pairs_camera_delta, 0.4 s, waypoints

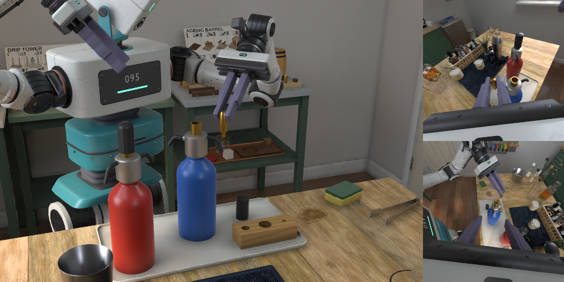R -202 -176 1135, 66 68 31, 5 37 -93, 66. L 28 -62 1155, -35 85 -40, -89 -17 43, 17. Base. Camera 700, 0 -93 -37

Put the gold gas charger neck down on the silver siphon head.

L: position x=-60 y=-43 z=+5 rotation rx=+0.0 ry=+6.8 rz=+2.6 grip=-5 | base forward=+0 left=+0 turn_left=+0.0
